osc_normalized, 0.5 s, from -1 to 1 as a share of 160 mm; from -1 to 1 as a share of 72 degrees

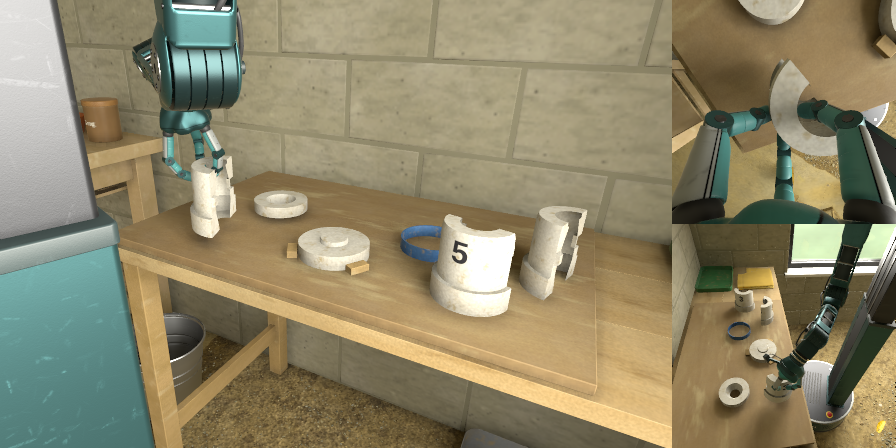R 248 405 158, 19 5 -98, -56 -81 -15, 30, tips 0 -21 150, 23 13 152, -18 11 150. Base. Camera -148 -420 412, 63 67 -38, 73 -68 2

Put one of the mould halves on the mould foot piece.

[0.337, -0.391, 0.219, 0.202, 0.052, -0.385, 0.80, 0.000, -0.006, 0.006, 0.007, 0.004, 0.004, -0.018, 0.020, 0.016, 0.000, 0.000, 0.000]
